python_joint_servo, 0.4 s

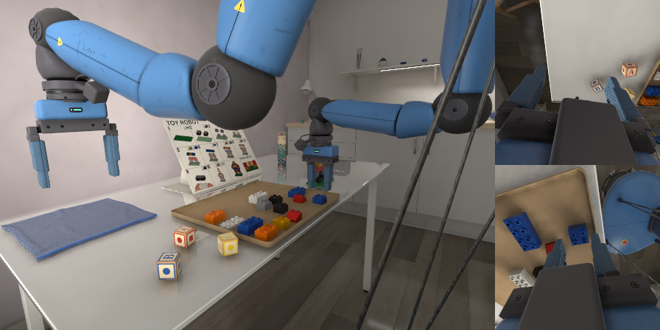R joints 1 -6 104 0 -98 86, 396 -223 58, 0 0 -100, -100 -5 0, 41. L joints 20 19 96 0 -115 -20, 508 373 183, 0 0 -100, 0 -100 0, 94. Torso joints 714. Base. Camera -17 484 276, 70 -69 -19, -70 -71 -3
right.servo_j([0.022, -0.110, 1.820, -0.003, -1.713, 1.498])
right.gripper.move(0.041)
left.servo_j([0.351, 0.329, 1.672, 0.000, -2.002, -0.351])
left.gripper.move(0.094)
torso.move(0.714)
base.move(0.000, 0.000, 0.000)

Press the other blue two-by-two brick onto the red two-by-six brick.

right.servo_j([0.016, -0.115, 1.802, 0.003, -1.690, 1.505])
